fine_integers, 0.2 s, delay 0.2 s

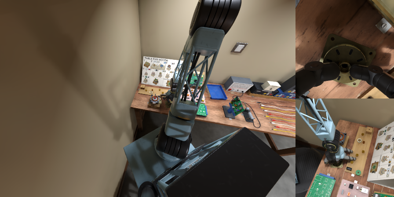R 386 -298 19, 0 0 -100, 100 -7 0, 14, tips 0 -20 158, 30 120 161, 0 18 160, -30 120 161. Base. Camera 5 167 835, 53 -29 -80, -49 -87 0
38611,-29834,1857,-22926,-21432,-16,1372,0,-1952,15829,3035,12037,16062,0,1750,16016,-3034,12029,16099,0,0,0

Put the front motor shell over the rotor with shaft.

38625,-29846,5360,-22925,-21434,-16,0,0,-1184,15407,3034,10854,16981,0,417,15307,-3034,10884,16960,9,-1,0
